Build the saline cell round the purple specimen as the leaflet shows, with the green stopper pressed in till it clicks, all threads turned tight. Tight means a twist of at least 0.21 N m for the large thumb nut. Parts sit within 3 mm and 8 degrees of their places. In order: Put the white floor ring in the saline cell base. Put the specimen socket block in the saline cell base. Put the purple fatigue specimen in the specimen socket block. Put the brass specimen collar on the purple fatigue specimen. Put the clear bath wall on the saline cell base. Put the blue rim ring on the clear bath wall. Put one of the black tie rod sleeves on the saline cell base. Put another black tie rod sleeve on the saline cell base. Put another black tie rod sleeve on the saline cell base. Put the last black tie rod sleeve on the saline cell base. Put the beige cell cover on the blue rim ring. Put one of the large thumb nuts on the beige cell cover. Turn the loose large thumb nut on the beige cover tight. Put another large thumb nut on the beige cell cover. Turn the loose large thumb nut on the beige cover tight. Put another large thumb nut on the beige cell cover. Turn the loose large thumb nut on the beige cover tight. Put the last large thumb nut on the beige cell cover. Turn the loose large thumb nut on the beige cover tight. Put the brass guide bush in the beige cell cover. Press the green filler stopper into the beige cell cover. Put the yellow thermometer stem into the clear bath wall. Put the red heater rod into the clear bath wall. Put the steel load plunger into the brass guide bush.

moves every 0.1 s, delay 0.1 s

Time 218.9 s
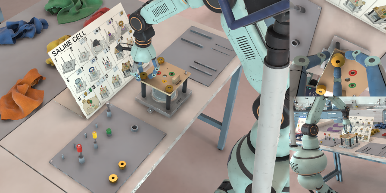C545 R496745527500600500548500587038t500473647i523513647m477513647e552631482

R500500500500442500500
R500500500500441500500
R500500500500441500500
R500500501500441500500
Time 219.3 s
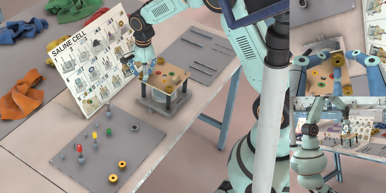C545 R496745527500600500463500593038t500473647i523513647m477513647e552630482

R500500500500442499500
R500500500500441499500
R500500500500442500500
R500500500500441500500
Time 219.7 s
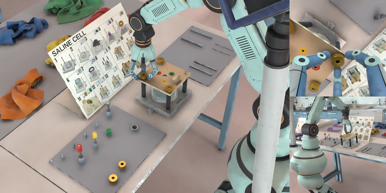C545 R496745527500600500405500531038t500473647i523513647m477513647e552631482

R500500500500442499500
R500500500500441499500
R500500500500442500500
R500500500500442500500
